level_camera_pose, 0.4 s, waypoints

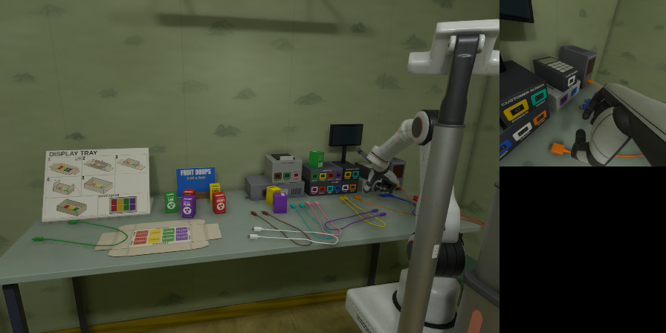R 613 524 1414, -18 91 38, 88 -2 47, 14, tips 24 42 154, 24 92 157, 9 62 105, -14 57 94, -30 56 84. Base. Camera 1391, 0 27 96, 100 -1 0
R653631603482591538588498547014t500500500i500500500m500500500r500500500l500500500 B500500500

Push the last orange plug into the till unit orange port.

R641634598482591538584494554013i501499500m500500499r500500499
